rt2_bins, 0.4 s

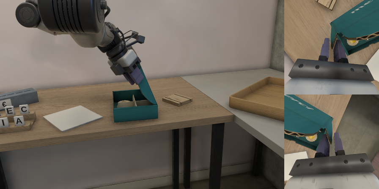R 147 -130 966, 53 0 -85, 35 -91 21, 16. L 214 112 968, 44 -28 -86, -80 -56 -23, 16. Base. Camera -139 -894 1181, 35 88 -32, 92 -39 -4

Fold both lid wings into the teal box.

0 129 128 127 126 128 128 254 128 127 127 128 128 128 255 128 128 128
